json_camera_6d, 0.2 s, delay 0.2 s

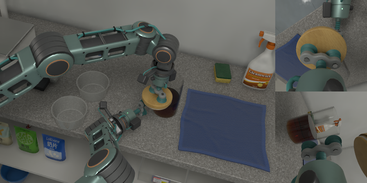R 23 53 1254, 72 -45 53, 8 -70 -71, 40. L 65 11 1155, -8 70 71, -49 -65 58, 0. Camera 1981, 8 -70 -71
{"right": {"position": [0.023, 0.053, 1.254], "rotation": [-0.693, -0.552, 0.464, 0.084, -0.701, -0.708], "gripper": 0.040}, "left": {"position": [0.065, 0.011, 1.155], "rotation": [-0.867, 0.301, -0.397, -0.492, -0.649, 0.581], "gripper": 0.000}}

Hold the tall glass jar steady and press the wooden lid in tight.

{"right": {"position": [0.069, 0.024, 1.286], "rotation": [-0.696, -0.549, 0.464, 0.083, -0.703, -0.707], "gripper": 0.040}, "left": {"position": [0.065, 0.010, 1.155], "rotation": [-0.867, 0.301, -0.398, -0.492, -0.648, 0.581], "gripper": 0.000}}
